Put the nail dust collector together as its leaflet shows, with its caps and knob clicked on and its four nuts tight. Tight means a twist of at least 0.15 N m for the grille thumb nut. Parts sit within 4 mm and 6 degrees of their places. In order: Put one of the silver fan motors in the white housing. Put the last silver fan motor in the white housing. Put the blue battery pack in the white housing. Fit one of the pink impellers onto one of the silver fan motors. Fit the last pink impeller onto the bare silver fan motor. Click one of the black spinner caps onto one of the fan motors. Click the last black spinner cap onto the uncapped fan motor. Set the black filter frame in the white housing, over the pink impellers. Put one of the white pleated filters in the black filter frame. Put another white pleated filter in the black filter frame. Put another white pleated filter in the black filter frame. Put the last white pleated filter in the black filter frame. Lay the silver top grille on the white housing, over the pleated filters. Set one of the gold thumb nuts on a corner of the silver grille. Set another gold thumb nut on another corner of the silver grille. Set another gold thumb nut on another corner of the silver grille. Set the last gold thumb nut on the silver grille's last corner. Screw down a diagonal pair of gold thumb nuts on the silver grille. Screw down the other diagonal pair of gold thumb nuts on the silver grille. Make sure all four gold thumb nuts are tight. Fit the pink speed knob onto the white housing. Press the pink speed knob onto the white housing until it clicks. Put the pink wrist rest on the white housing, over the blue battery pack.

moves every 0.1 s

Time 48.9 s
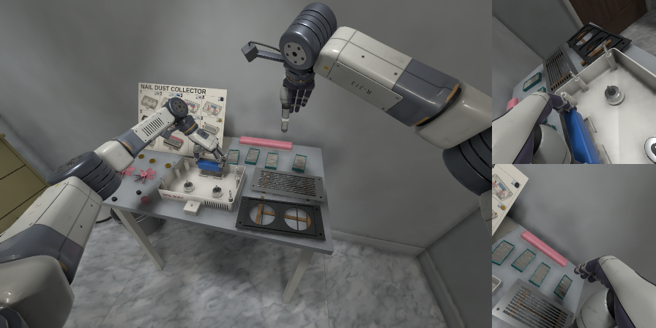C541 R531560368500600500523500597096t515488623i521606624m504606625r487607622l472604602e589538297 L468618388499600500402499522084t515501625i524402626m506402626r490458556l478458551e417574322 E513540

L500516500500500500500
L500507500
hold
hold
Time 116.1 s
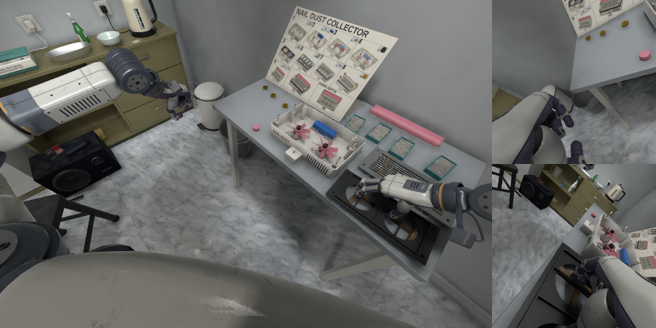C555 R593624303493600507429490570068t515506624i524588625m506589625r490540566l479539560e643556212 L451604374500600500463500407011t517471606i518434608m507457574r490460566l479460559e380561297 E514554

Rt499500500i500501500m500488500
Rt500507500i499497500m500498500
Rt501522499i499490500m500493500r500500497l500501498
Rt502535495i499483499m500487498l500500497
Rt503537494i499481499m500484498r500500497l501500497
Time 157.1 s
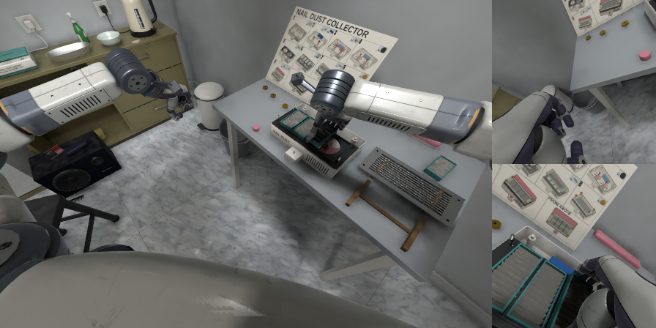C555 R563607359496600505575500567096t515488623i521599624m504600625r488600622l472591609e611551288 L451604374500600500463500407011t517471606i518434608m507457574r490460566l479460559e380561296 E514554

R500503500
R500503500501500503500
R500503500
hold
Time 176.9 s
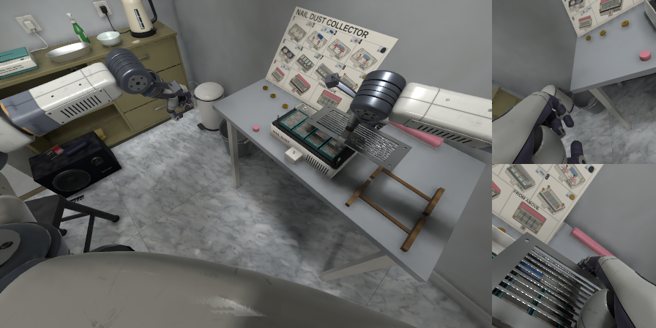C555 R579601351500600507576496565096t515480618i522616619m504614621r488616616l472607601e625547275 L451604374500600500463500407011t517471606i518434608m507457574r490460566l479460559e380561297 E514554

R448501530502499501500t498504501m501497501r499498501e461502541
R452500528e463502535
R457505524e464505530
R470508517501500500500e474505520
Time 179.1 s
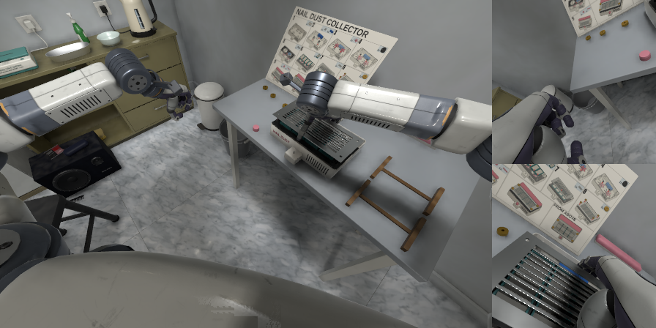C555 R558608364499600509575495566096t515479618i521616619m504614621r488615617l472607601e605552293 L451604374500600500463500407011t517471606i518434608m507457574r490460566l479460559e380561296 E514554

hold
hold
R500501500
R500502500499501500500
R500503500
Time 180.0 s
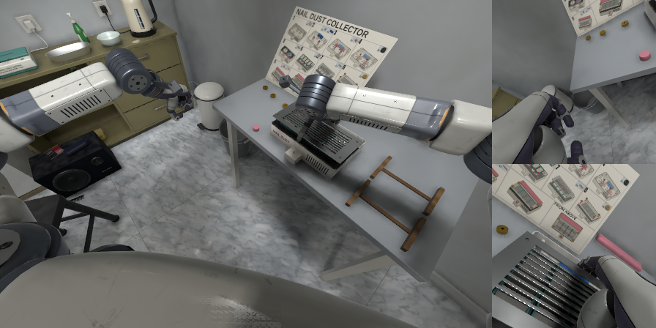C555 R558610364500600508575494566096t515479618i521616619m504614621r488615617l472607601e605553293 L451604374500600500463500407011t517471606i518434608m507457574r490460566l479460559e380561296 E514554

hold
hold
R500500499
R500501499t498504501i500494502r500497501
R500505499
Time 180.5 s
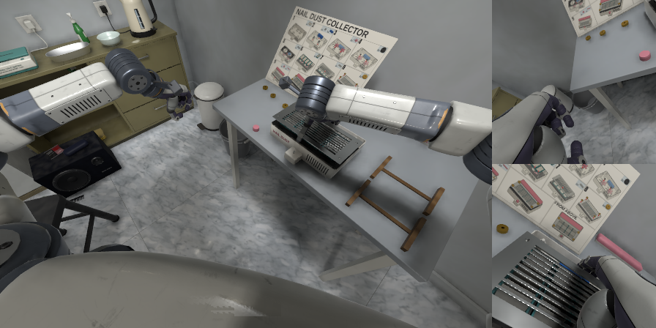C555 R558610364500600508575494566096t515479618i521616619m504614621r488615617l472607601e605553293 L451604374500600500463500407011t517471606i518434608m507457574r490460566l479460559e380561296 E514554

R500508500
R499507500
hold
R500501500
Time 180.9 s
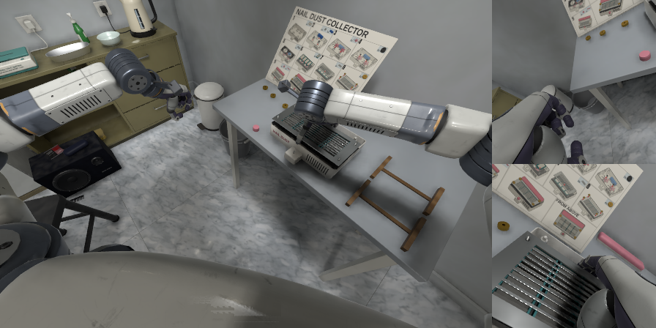C555 R558613364500600508575495566096t514479618i521616619m504613621r488615617l472607601e605555293 L451604374500600500463500407011t517471606i518434608m507457574r490460566l479460559e380561296 E514554

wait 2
Rt498502501i500497501m500499500r500499500
Rt500501500i500500501m500500501r500500501
Rt500498499i500502498m500502498r500502499l500502498
Rt500496498i500504497m500504497r500504497l500504497
Rt499492495i500506494m500506494r500506495l500509493
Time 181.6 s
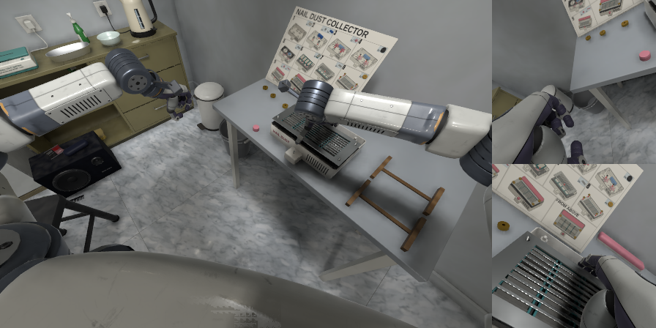C555 R558613364500600508575495566096t515476617i521618617m504616620r488617616l472609599e605555293 L451604374500600500463500407011t517471606i518434608m507457574r490460566l479460559e380561296 E514554

Rt499493496i500505496m500508494r500507495l500510492
Rt500497497m500505496r500504497l499508493
Rt501500500m500502499
R500499500
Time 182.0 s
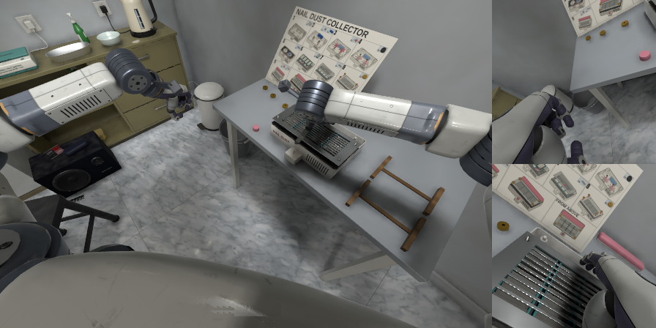C555 R558613364500600508575494566096t514471613i522623613m504623614r488623611l471619590e605554293 L451604374500600500463500407011t517471606i518434608m507457574r490460566l479460559e380561296 E514554

Ri500499501
hold
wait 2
R500494500
R500488500e502491499
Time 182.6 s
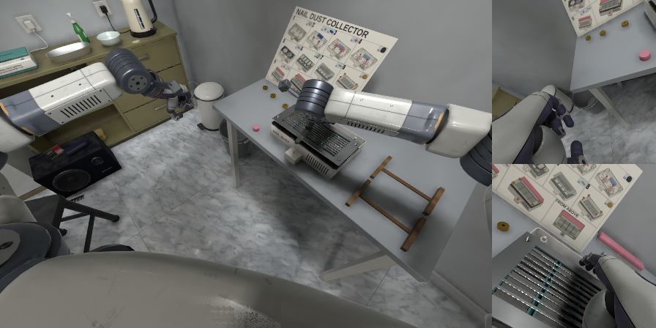C555 R558612364500600508575494566096t515471613i521622614m504622615r488623611l471619590e605554293 L451604374500600500463500407011t517471606i518434608m507457574r490460566l479460559e380561296 E514554

R500481500e501487500
R500478500
R500481500
R500486500
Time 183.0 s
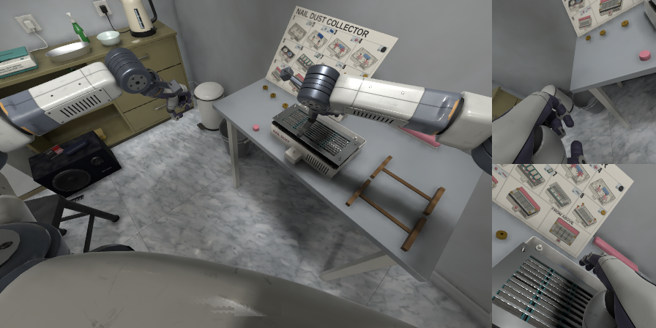C555 R558605364500600509575494566096t515471613i521622614m504622615r488623611l471619590e605549293 L451604374500600500463500407011t517471606i518434608m507457574r490460566l479460559e380561297 E514554

R500493500
hold
hold
hold
B500500498
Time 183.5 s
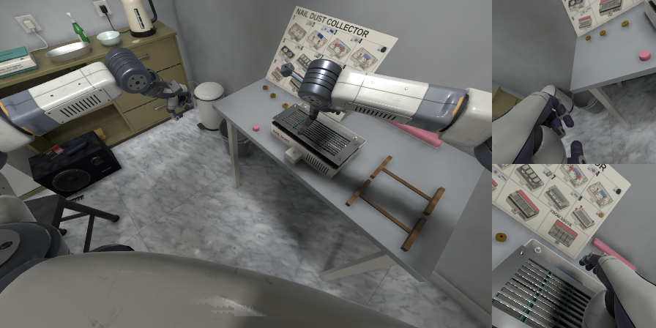C555 R558602364500600508575494566096t515471613i521622614m504622615r488623611l471619590e605549293 L451604374500600500463500407011t517471606i518434608m507457574r490460566l479460559e380561296 E514554

B500500492
B500500483
B500500473
B500500464
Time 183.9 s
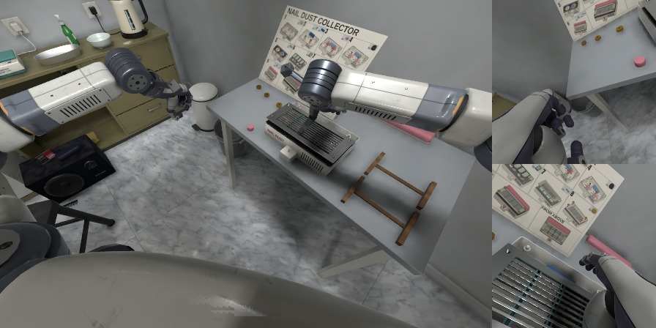C555 R558602364500600508575494566096t515471613i521622614m504622615r488623611l471619590e606549293 L451604374500600500463500407011t517471606i518434608m507457574r490460566l479460559e380561297 E514554

B500500456
B500500449
B500500442
B500500436
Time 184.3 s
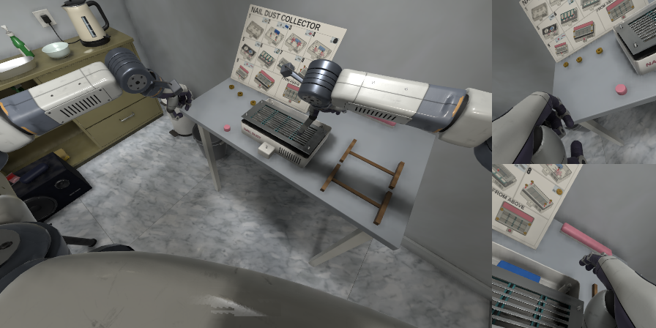C555 R558602364500600509575494566096t515471613i521622614m504622615r488623611l471619590e606549293 L451604374500600500463500407011t517471606i518434608m507457574r490460566l479460559e380561297 E514554

B500500431
B500500426
B500500420
B500500419
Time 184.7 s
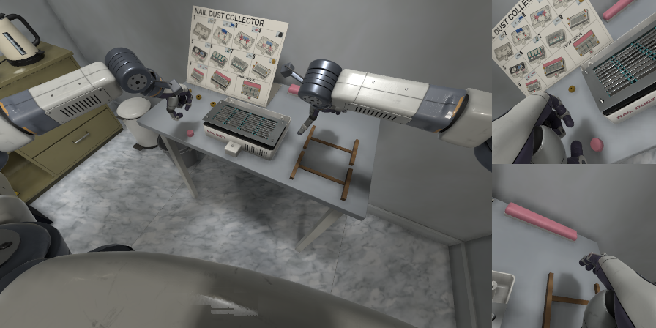C555 R558602364500600509575494566096t515471613i521622614m504622615r488623611l471619590e608549289 L451604374500600500463500407011t517471606i518434608m507457574r490460566l479460559e382561300 E514554

B500500417
B500500416
B500500416
B500500418
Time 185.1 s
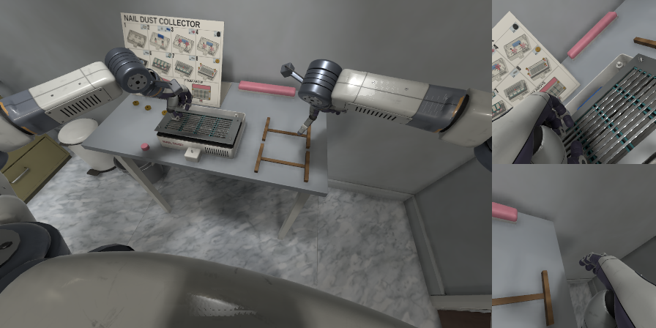C555 R558602364500600509575494566096t515471613i521622614m504622615r488623611l471619590e608549289 L451604374500600499463500407011t517471606i518434608m507457574r490460566l479460559e382561300 E514554

B500500420
B500500423
B500500427
B500500432
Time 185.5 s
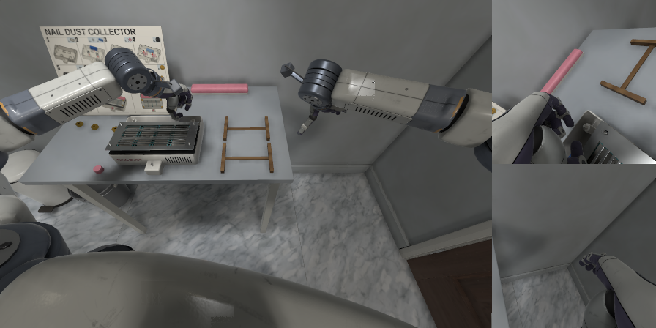C555 R558602364500600509575494566096t515471613i521622614m504622615r488623611l471619590e605549293 L451604374500600499463500407011t517471606i518434608m507457574r490460566l479460559e380561297 E514554

B500500438
B500500445
B500500453
B500500461
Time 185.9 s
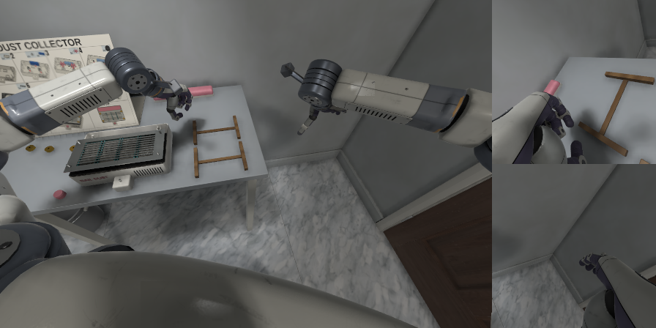C555 R558602364500600509575495566096t515471613i521622614m504622615r488623611l471619590e606549291 L451604374500600500463500407011t517471606i518434608m507457574r490460566l479460559e381561298 E514554

B500500468
B500500478
B500500487
hold
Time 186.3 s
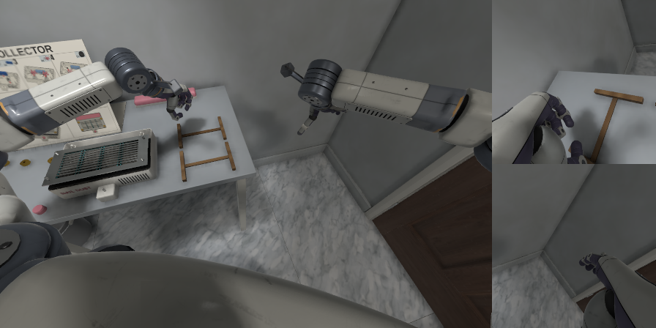C555 R558602364500600509575495566096t515471613i521622614m504622615r488623611l471619590e605549293 L451604374500600500463500407011t517471606i518434608m507457574r490460566l479460559e380561297 E514554

hold
hold
hold
hold
E503500
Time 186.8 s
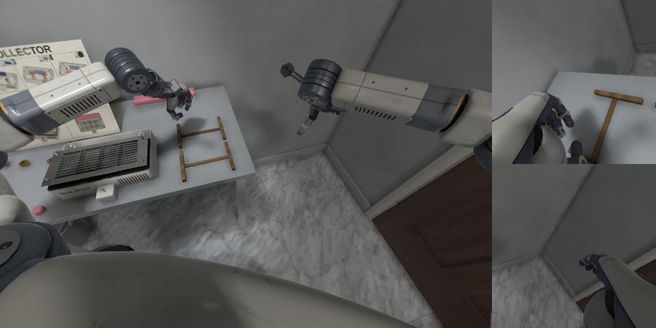C555 R558602364500600508575494566096t515471613i521622614m504622615r488623611l471619590e605549293 L451604374500600500463500407011t517471606i518434608m507457574r490460566l479460559e380561297 E514554

E517500
E532500
E538500
hold
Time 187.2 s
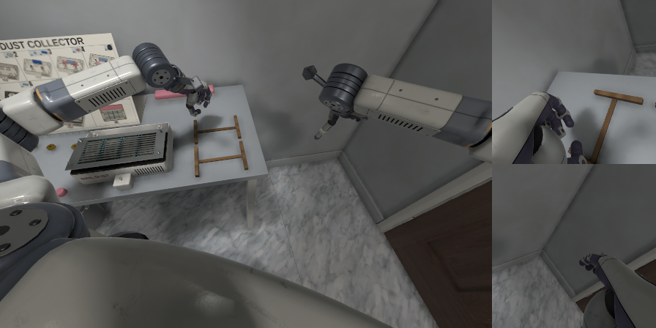C555 R573602356501600508583494556096t515471613i521622614m504622615r488623611l471619590e612549280 L469604379500600500452500412011t517471606i518434608m507457574r490460566l479460559e389561311 E521554

hold
hold
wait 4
Li500500501
Lt501504506i499494508m499500507
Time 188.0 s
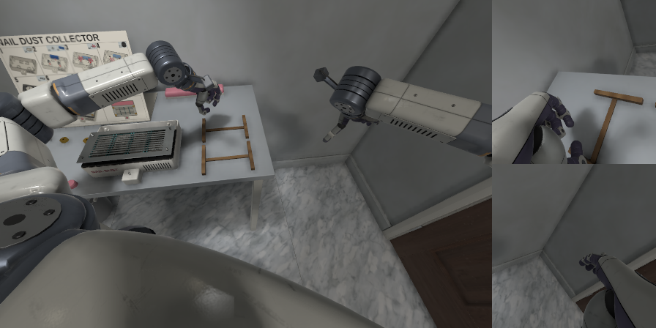C555 R577602354501600508584494554096t515471613i521622614m504622615r488623611l471619590e614549277 L473604380500600500449500414011t517471606i518434608m507457574r490460566l479460559e391561314 E523554

Lt501516515i500481516m498493526
Lt502530517i502468515m499468545
Lt499532511i506472508m497444542
Lt498524502m500451523
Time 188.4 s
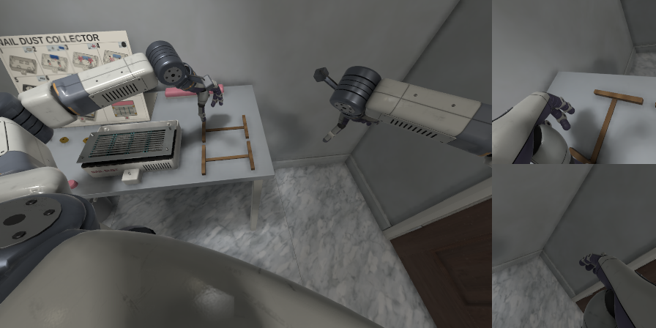C555 R577602354501600508584494554096t515471613i521622614m504622615r488623611l471619590e614549277 L473604380500600500449500414082t518504625i521400626m503416625r490460566l479460559e391561314 E523554

Lt497512499i504493499m503467505
Lt498505499i502496499m503486500
Lm502493499
hold
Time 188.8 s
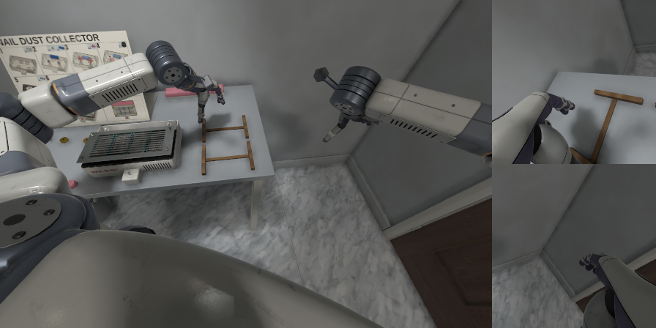C555 R577602354501600508584494554096t515471613i521622614m504622615r488623611l471619590e614549277 L473604380500600500449500414096t516512623i523395624m506394626r490460566l479460559e391561314 E523554

L497500500500501500500t499492502i500508501m500508500
L489500500500503500500t499484501i500512501m500512500
L477500500500506500500i500513500m500512500
L463500500500510500500t500490500i500510500m500512500
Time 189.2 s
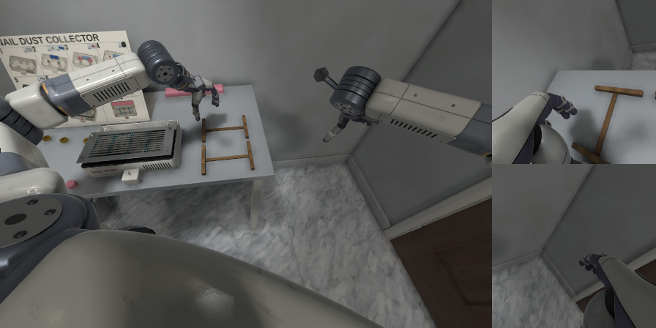C555 R577602354501600508584494554096t515471613i521622614m504622615r488623611l471619590e613549277 L467604380500600500444500417074t515497625i523409625m506406625r490460566l479460559e389560311 E523554

L452500500500513500500t500490500i500511500m500512500
L446500500500515500500t500487500i500512500m500512500
L442499501500516500500t500489500i500511500m500512500
L442500500500517500500t500490500i500506500m500511500
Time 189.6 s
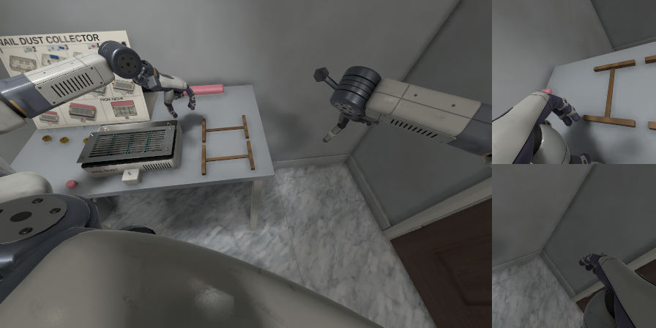C555 R577602354501600508584494554096t515471613i521622614m504622615r488623611l471619590e614549277 L449604380500600500431500428050t515485625i523421626m506420625r490460566l479460559e380554300 E523554

L442500500500517500500t500498500i500505500m500505500
L442500500500517500500t500498500i500504500m500503500
L442500501500516500500t500497499m500502499
L442500500500516500500t500499500m500501500
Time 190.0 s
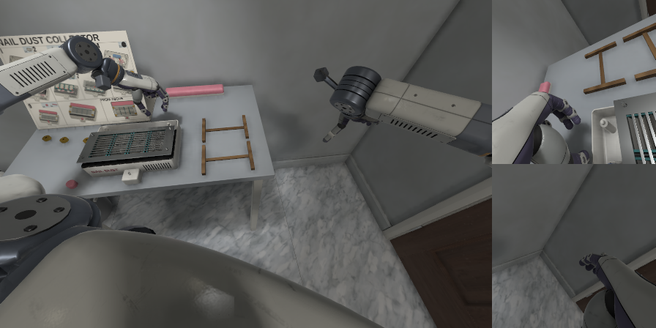C555 R577602354501600508584494554096t515471613i521622614m504622615r488623611l471619590e614549277 L423604381500600500415500447038t515480624i523427626m506427625r490460566l479460559e376550294 E523554

L443500500500516500500t500499500
L442500500500517500500
L443501500500517500500
L443502500500517501500
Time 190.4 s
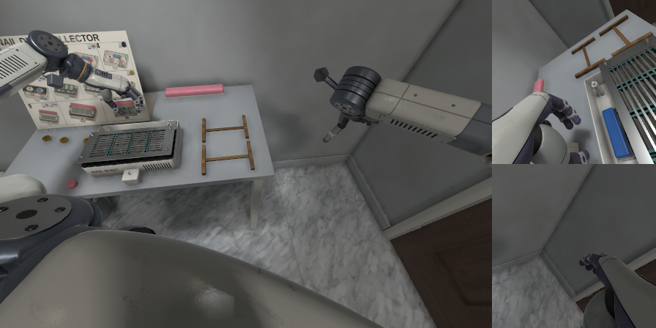C555 R577602354501600508584494554096t515471613i521622614m504622615r488623611l471619590e614549277 L401604380501600500405501467038t515480625i523427626m506427625r490460566l479460559e377551295 E523554

L445504501500516501500
L451511501500514501500
L461518500499511501500
L473526499499508501500
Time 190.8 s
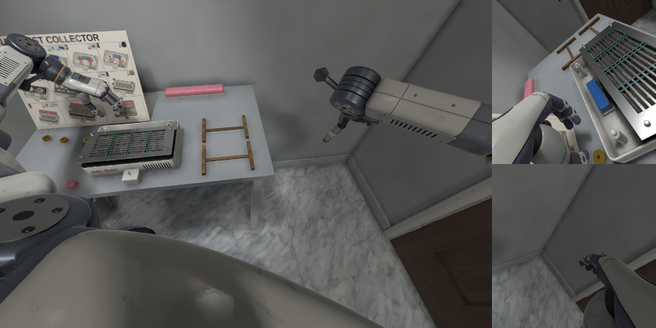C555 R577602354501600508584494554096t515471613i521622614m504622615r488623611l471619590e614549277 L383609380501600500401501484038t515480625i523427626m506427625r490460566l479460559e382556303 E523554

L484529500499505501500
L492526501500503501500
L497520501
L499511500
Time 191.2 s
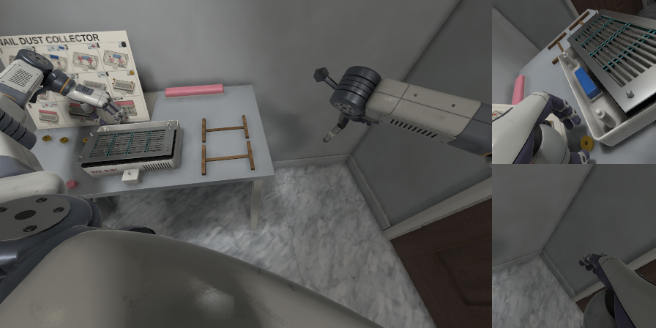C555 R577602354501600508584494554096t515471613i521622614m504622615r488623611l471619590e614549277 L379617380501600500401501488038t515480625i523427626m506427625r490460566l479460559e386561308 E523554

hold
hold
L500505502
L499511503
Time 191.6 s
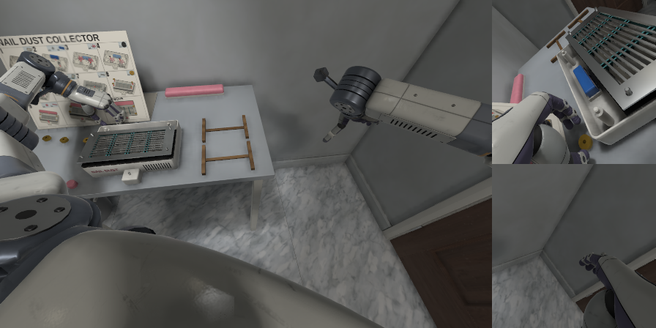C555 R577602354501600508584494554096t515471613i521622614m504622615r488623611l471619590e614549277 L379620381500600500401500488038t515480625i523427626m506427625r490460566l479460559e387561309 E523554

L499515504
L499515503499499501500
L500513502
L500511500
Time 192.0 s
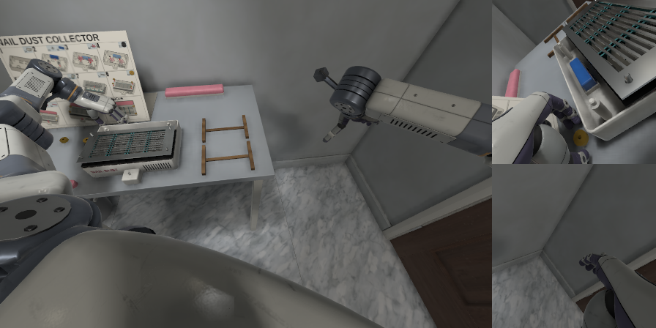C555 R577602354501600508584494554096t515471613i521622614m504622615r488623611l471619590e614549277 L379625382499600499401499487038t515480625i523427626m506427625r490460566l479460559e390564312 E523554

L500507500
hold
hold
Lt500494500i500506500m500506500
Lt500488500i500512500m500512500
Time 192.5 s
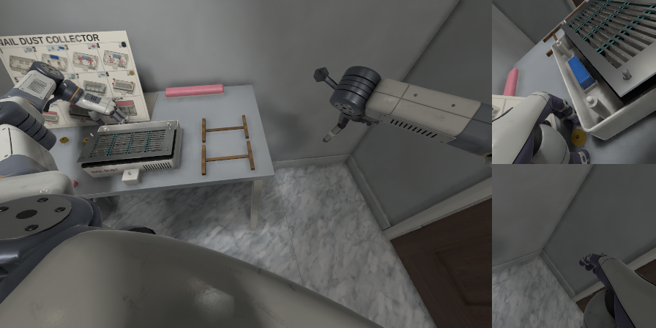C555 R577602354501600508584494554096t515471613i521622614m504622615r488623611l471619590e613549277 L379626382499600499401499487036t515479625i523428626m506428625r490460566l479460559e391565313 E523554

Lt500488500i500513500m500512500
Lt500497499i500503499m500502499
Lt501493498i500504499m500502499r500500498l500500499
Lt502487496i499506498m500504498r500500497l500500497
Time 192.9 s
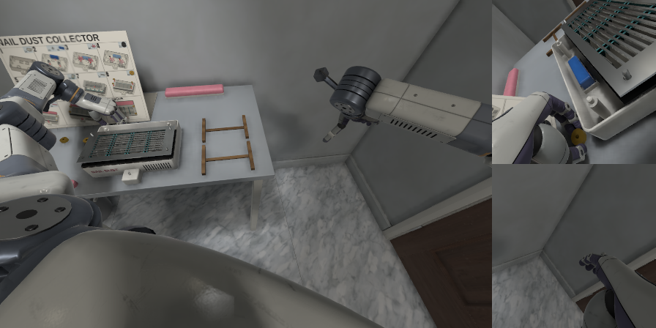C555 R577602354501600508584494554096t515471613i521622614m504622615r488623611l471619590e613549277 L379626382499600499401499487020t515471624i524436626m506437625r490460566l479460559e390565313 E523554

Lt502487496i499507498m500505498r500500497
Lt501487496i499509497m500506498r500500497l501500497
Lr500500497
Lr500500497l501499498
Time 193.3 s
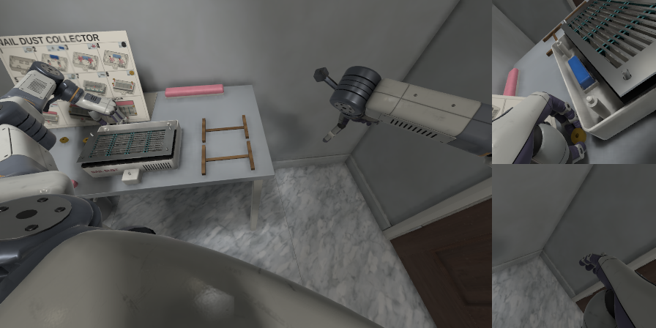C555 R577602354501600508584494554096t515471613i521622614m504622615r488623611l471619590e614549277 L379626382499600499401499487016t515469624i524437625m507438625r490460562l479460556e391565313 E523554

Lr500500497l500500498
hold
L500495500t502487497r500499497l500500498e498495499
L500486500e495491496
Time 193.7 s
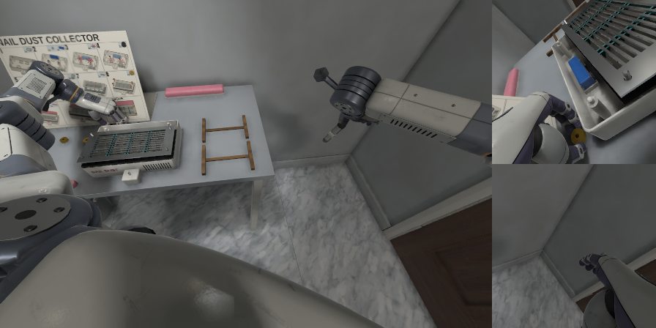C555 R577602354501600508584494554096t515471613i521622614m504622615r488623611l471619590e614549277 L379625382499600499401499487017t514469624i525437625m507438625r490460558l479460553e390565312 E523554

L502473499e489485490
L507460498t503487496i498508498r500499499l500499499
L515454496500498500500
L526453493500495499500
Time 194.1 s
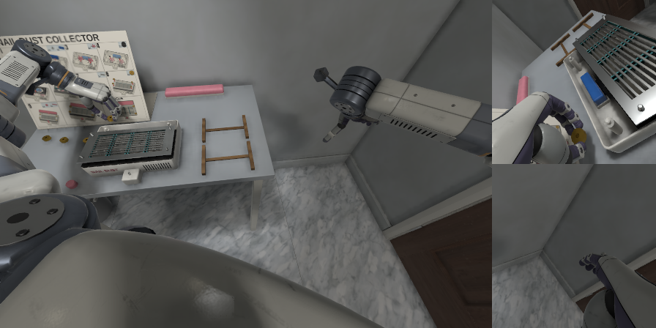C555 R577602354501600508584494554096t515471613i521622614m504622615r488623611l471619590e614549277 L383610381499600499401499485017t515469624i524436626m507438625r490459557l478459552e385558307 E523554

L536461489500493499500r499499499l500499499
L545471486500491499500
L551482484500491499500
L554491483500490499500
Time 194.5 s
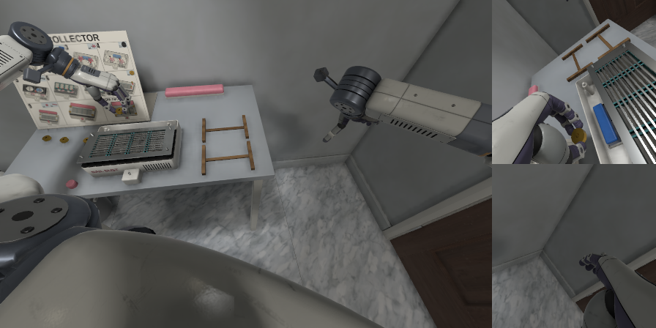C555 R577602354501600508584494554096t515471613i521622614m504622615r488623611l471619590e614549277 L401599375499600499403499474017t515469624i524436626m507438625r490458556l478458551e376550294 E523554

L555497483500490499500
L556500484500490499500
L555501484500490499500
L555502484500490499500
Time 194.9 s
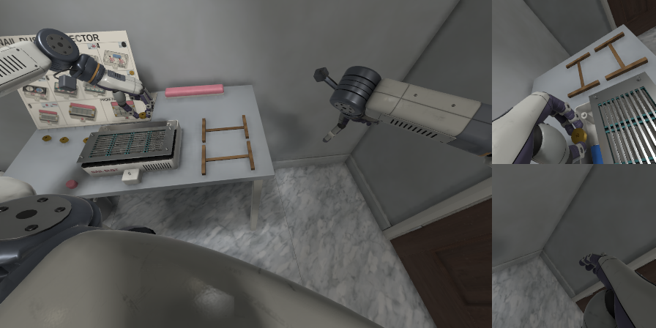C555 R577602354501600508584494554096t515471613i521622614m504622615r488623611l471619590e614549277 L420599370499600499407499463017t515469624i524436626m507438625r490458556l478458551e374545287 E523554

L550503485500490499500
L543504487500492499500
L533506491500494499500
L523509494500496499500
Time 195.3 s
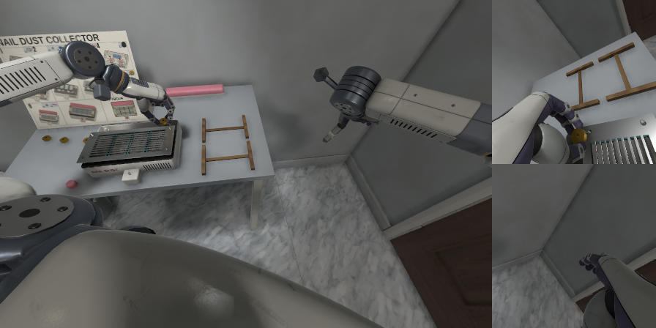C555 R577602354501600508584494554096t515471613i521622614m504622615r488623611l471619590e613549277 L438601364500600499412500452017t515469624i524436626m507438625r490458556l478458551e373544286 E523554

L513508496
L505505498
hold
hold
hold
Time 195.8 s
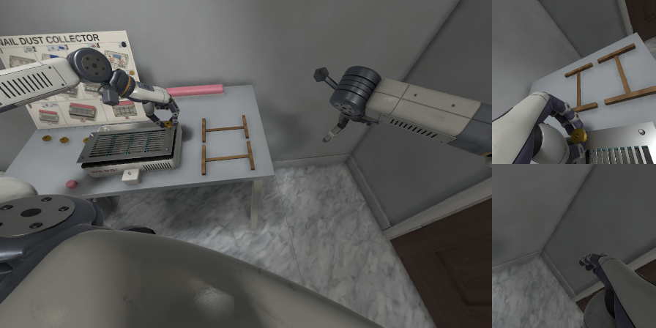C555 R577602354501600508584494554096t515471613i521622614m504622615r488623611l471619590e614549277 L440603363501600499413500451017t515469624i524436626m507438625r490458556l478458551e374545287 E523554

L500500501
L499501501499499499500
L499503501
L499504500
